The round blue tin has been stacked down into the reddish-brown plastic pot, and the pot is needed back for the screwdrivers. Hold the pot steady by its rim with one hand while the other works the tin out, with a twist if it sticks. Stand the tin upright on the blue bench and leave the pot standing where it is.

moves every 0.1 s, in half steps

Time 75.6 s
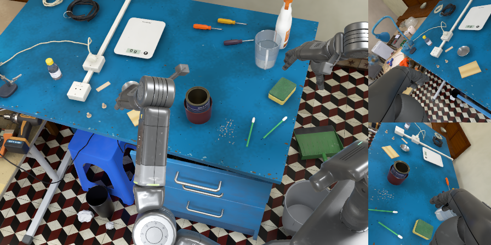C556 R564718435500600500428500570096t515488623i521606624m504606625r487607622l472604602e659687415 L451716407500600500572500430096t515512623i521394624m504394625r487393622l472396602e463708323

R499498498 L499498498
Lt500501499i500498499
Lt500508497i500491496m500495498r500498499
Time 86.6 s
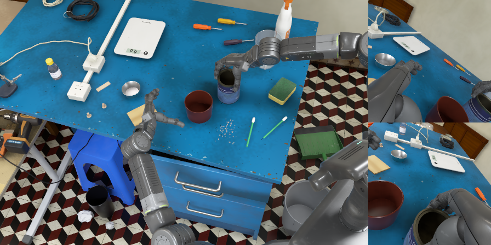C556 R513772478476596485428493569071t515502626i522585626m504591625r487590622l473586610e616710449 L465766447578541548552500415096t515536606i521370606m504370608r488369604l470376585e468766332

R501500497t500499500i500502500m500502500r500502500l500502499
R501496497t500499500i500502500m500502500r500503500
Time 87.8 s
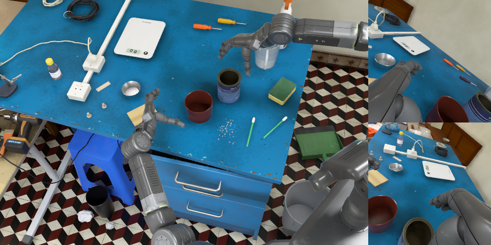C556 R519748477476596484428493569096t515488623i521603625m504606625r487607622l472604602e624703445 L466766447578541548552500415096t515536606i521370606m504370608r488369604l470376585e468766332

R503492497
hold
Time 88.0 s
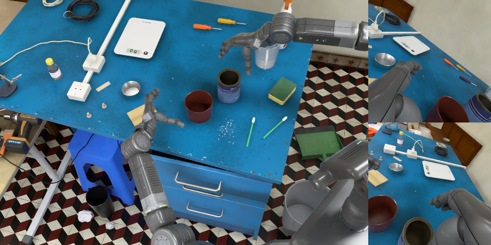C556 R519748477476596484428494569096t515488623i521603625m504606625r487607622l472604602e624703445 L465766447578540548552500415096t515536606i521370606m504370608r488369604l470376585e468766332

hold
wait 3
R498498496
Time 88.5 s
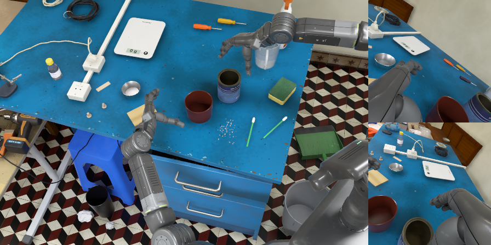C556 R519748477476596484428493569096t515488623i521603625m504606625r487607622l472604602e624703445 L465766447578541548552500415096t515536606i521370606m504370608r488369604l470376585e468766332

hold
hold
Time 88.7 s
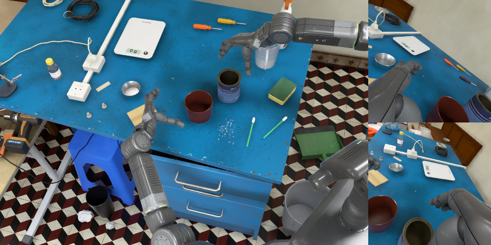C556 R519748477477596484428494569096t515488623i521603625m504606625r487607622l472604602e624702445 L465766447578541548552500415096t515536606i521370606m504370608r488369604l470376585e468766332

R500496496
hold
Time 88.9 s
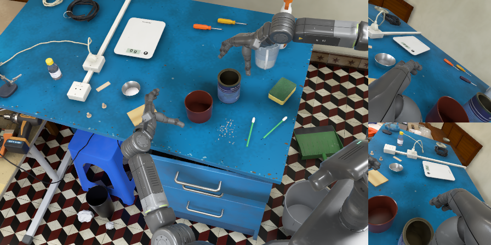C556 R519748477476596484428494569096t515488623i521603625m504606625r487607622l472604602e624702445 L465766447578541548552500415096t515536606i521370606m504370608r488369604l470376585e468766332

hold
hold
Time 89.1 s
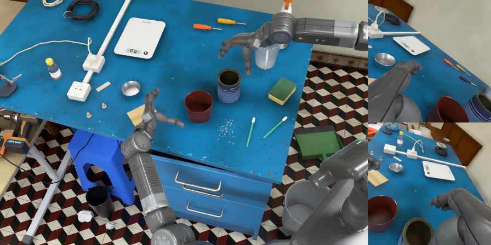C556 R519748476477596484428494569096t515488623i521603625m504606625r487607622l472604602e624702445 L465766447578541548552500415096t515536606i521370606m504370608r488369604l470376585e468766332

hold
hold
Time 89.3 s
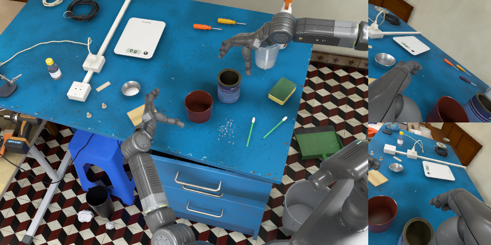C556 R519748476477596484428494569096t515488623i521603625m504606625r487607622l472604602e624702445 L465766447578541548552500415096t515536606i521370606m504370608r488369604l470376585e468766332

done
